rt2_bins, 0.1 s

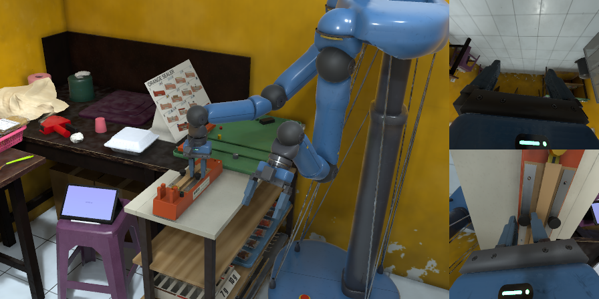R 515 226 91, 0 0 -100, 99 11 0, 30. L 227 544 198, 23 51 -83, -91 41 0, 94. Base. Camera 63 1641 932, 22 -87 -45, -97 -25 2

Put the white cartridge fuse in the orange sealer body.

0 128 128 138 128 128 128 174 128 128 128 128 128 128 0 128 128 128
